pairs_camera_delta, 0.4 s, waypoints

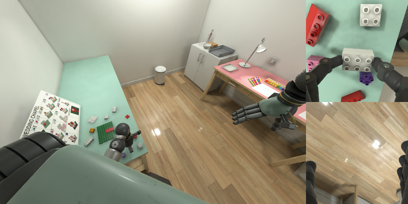R 448 92 450, 0 66 75, -94 -26 22, 126, tips 0 -75 145, 23 74 147, 0 74 147, -23 74 147. L -162 305 719, 0 66 75, 43 68 -60, 41, tips 0 31 144, 23 -89 140, 0 -28 146, -23 -89 140. Base. Head 20 49. Camera 799, 0 -66 -75

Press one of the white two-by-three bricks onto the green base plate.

R: position x=+0 y=+0 z=+0 rotation rx=+0.0 ry=+0.0 rz=+0.0 | L: position x=-2 y=-2 z=-1 rotation rx=-0.1 ry=+0.0 rz=+0.0 grip=-15 thumb thumb_x=+0 thumb_y=-25 thumb_z=-9 index index_x=+0 index_y=+6 index_z=+3 middle middle_x=+0 middle_y=+38 middle_z=-17 ring ring_x=+0 ring_y=+9 ring_z=+5 | base forward=+0 left=+0 turn_left=+0.0
